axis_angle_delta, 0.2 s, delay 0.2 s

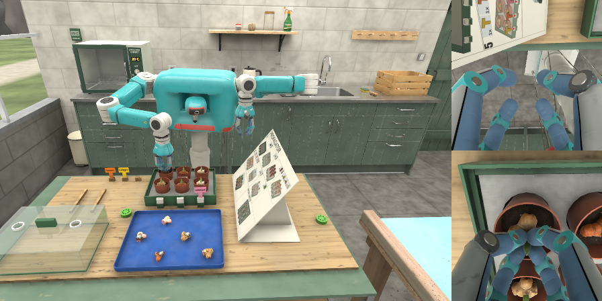R 450 -58 104, 1 0 -100, 58 81 0, 5, tips 0 -9 123, 9 0 123, 0 9 123, -9 0 123. L 321 276 247, 0 0 -100, 80 -60 0, 30, tips 0 22 123, 22 0 123, 0 -22 123, -22 0 124. Base. Camera 1412 316 692, -89 -10 -45, -12 99 2

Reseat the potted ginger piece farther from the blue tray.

right position: 0.0 -0.1 -0.3; rotation: -0.13 0.54 0.83 0.1; gripper: 0.0; thumb: 0.0 0.3 -0.2; index: -0.6 0.0 -0.3; middle: 0.0 -0.5 -0.3; ring: 0.6 0.0 -0.3
left position: 0.0 0.0 0.0; gripper: 3.1; thumb: 0.0 0.1 0.0; index: 0.0 0.0 0.0; middle: 0.0 0.0 0.0; ring: 0.0 0.0 0.0
base: 0.0 0.0 0.0
